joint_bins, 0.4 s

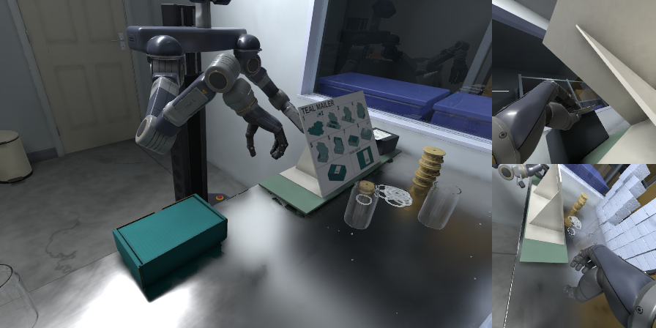R joints 39 69 -38 77 72 -99 -31, 558 -231 955, 0 0 -100, 60 80 0, 41, tips 15 19 124, 21 75 125, 4 75 125, -13 75 121, -28 76 110. L joints 74 48 -104 70 -98 -55 150, 619 421 846, 94 29 -21, -20 -6 -98, 0, tips 15 -40 124, 21 -52 125, 4 -52 125, -13 -51 122, -27 -49 109. Torso joints 466. Base. Camera 955 -749 1275, -58 66 -49, 73 68 5

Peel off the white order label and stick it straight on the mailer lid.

128 128 128 128 128 128 128 108 128 128 128 128 128 128 128 128 128 128 128 128 128 128 128 136 137 134 146 138 142 117 0 128 128 128 128 128 128 128 128 128 128 127 129 128 128 128 128 128 128 128
